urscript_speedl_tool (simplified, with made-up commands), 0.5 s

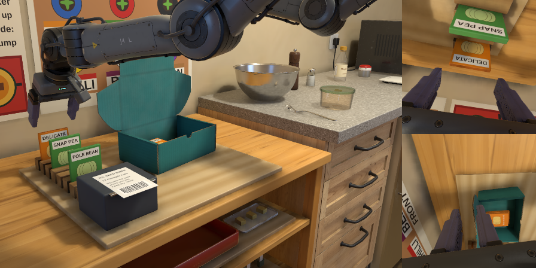R -13 130 1191, -20 98 -1, 76 15 -64, 26. L -361 255 902, -34 87 37, -73 0 -68, 85. Base. Camera 406, 0 31 95, 100 -1 0

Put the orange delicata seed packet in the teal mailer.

right: speedl(in_tool([0.000, 0.000, 0.000, 0.00, 0.00, 0.00]), a=5)
right: rq_move(185)
left: speedl(in_tool([0.008, 0.003, 0.048, 0.00, 0.00, 0.00]), a=5)
left: rq_move(32)
set_base([0.000, 0.000, 0.000])
